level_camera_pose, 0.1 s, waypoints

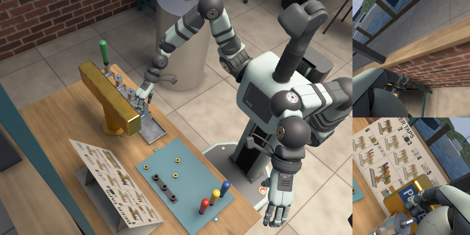R -69 977 755, -4 100 -7, -61 -8 -79, 41, tips 13 13 105, 20 66 106, 5 66 105, -8 34 55. L 272 695 245, -1 100 0, 8 0 100, 81, tips 13 10 103, 18 -89 104, 3 -89 105, -11 -90 102. Base. Camera 1237, 5 81 58, 100 -7 0
R483744439496600493439492421041t500500500i500500500m500500500r500500500 L568674311499600500508500600081t500500500i500500500m500500500r500500500 B500500500

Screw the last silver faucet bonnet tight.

R483744439500600492486492401041 L568674311499600499508501600081
